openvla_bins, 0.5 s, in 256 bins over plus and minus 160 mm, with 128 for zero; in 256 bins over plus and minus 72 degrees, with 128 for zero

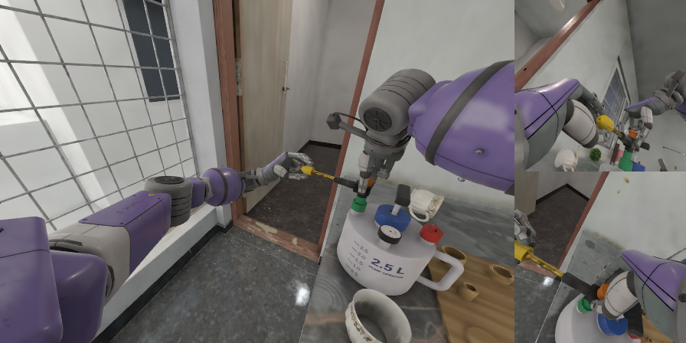R 256 35 420, 0 89 46, 68 -34 66, 18, tips 15 31 124, 24 64 125, 6 65 125, -10 42 58. L 145 -3 514, 75 29 -59, -45 88 -13, 17, tips 14 -31 124, 24 -64 125, 7 -61 125, -10 -43 56. Base. Head 40 28. Camera 447, 0 -88 -47

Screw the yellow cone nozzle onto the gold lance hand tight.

128 128 128 126 125 130 10 128 128 128 128 128 128 128 128 128 128 128 128 127 128 126 126 126 129 6 128 128 128 128 128 128 128 128 128 128 128 128 128 128 128 128 128
